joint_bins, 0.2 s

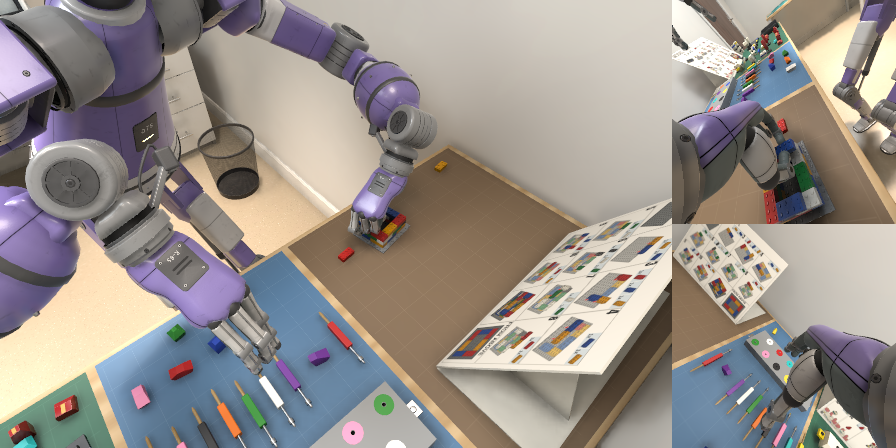R joints 69 62 -34 143 -129 97 -119, 419 -206 225, 0 0 -100, 100 0 0, 96, tips 15 -12 123, 21 106 124, 4 106 125, -13 107 122. L joints 60 50 -47 102 89 -72 -66, 412 159 26, 0 0 -100, 15 99 0, 4, tips 18 -33 106, 19 -60 108, 7 -45 63, -11 -43 56. Torso joints 404. Base. Camera 658 -331 655, -37 55 -75, 85 52 -4

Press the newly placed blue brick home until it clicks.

128 128 128 128 128 128 128 255 128 128 128 128 128 128 128 128 128 128 128 128 128 128 128 128 128 128 128 0 129 128 128 128 128 128 128 128 128 128 128 128 128 128 128 128
